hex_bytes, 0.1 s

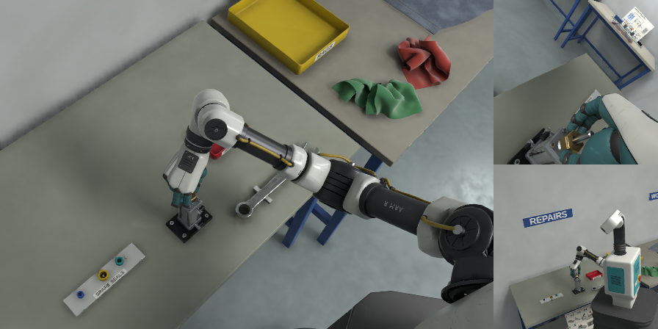R -19 1004 488, 0 100 0, -45 0 -89, 23, tips 18 27 124, 24 65 125, 6 66 125, -9 40 58, -22 40 52. Base. Camera 1157, 10 86 50, 99 -11 0

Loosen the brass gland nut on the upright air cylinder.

8008008007FD80A93FAAD7FE7E780180181C8068008158007FA7FA80C7FE7F8815800800800
